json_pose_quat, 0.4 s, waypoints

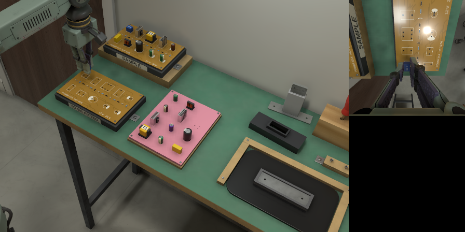R 718 360 941, 0 -1 -100, -98 -21 0, 14. Camera 250 -435 1728, 49 45 -75, 71 -71 4
{"arm": {"position": [0.718, 0.360, 0.941], "rotation": [0.002, 0.779, -0.627, 0.002], "gripper": 0.014}}

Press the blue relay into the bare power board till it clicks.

{"arm": {"position": [0.715, 0.370, 0.923], "rotation": [0.000, 0.779, -0.627, 0.000], "gripper": 0.007}}
